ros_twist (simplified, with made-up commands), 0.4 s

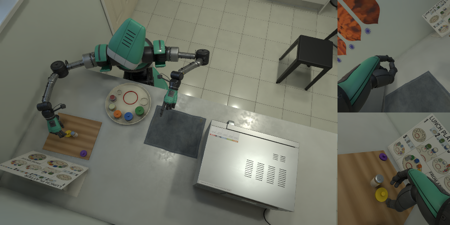R 622 -489 87, 0 0 -100, 98 22 0, 40, tips 15 19 124, 24 74 125, 6 74 125, -10 40 66, -22 39 60. L 589 213 237, 43 -17 -88, -82 33 -47, 0, tips 33 -78 95, 29 -110 121, 5 -40 64, -10 -38 59, -22 -38 54. Base. Camera 1110 189 1522, -36 3 -93, 9 100 0

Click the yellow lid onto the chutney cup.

right_twist: {linear: {x: 0.002, y: 0.005, z: -0.053}, angular: {x: 0.01, y: -0.02, z: -0.02}}
right_gripper: {position: 0.029}
right_thumb: {thumb_x: 0.000, thumb_y: 0.015, thumb_z: 0.000}
right_index: {index_x: 0.000, index_y: -0.015, index_z: 0.000}
right_middle: {middle_x: 0.000, middle_y: -0.015, middle_z: -0.001}
right_ring: {ring_x: 0.000, ring_y: 0.000, ring_z: 0.000}
right_little: {little_x: 0.000, little_y: 0.000, little_z: 0.000}
left_twist: {linear: {x: 0.000, y: 0.000, z: 0.000}, angular: {x: 0.00, y: 0.00, z: 0.00}}
left_gripper: {position: 0.000}
left_thumb: {thumb_x: 0.000, thumb_y: 0.000, thumb_z: 0.000}
left_index: {index_x: 0.000, index_y: 0.000, index_z: 0.000}
left_middle: {middle_x: 0.000, middle_y: 0.000, middle_z: 0.000}
left_ring: {ring_x: 0.000, ring_y: 0.000, ring_z: 0.000}
left_little: {little_x: 0.000, little_y: 0.000, little_z: 0.000}
cmd_vel: {linear: {x: 0.000, y: 0.000}, angular: {z: 0.000}}
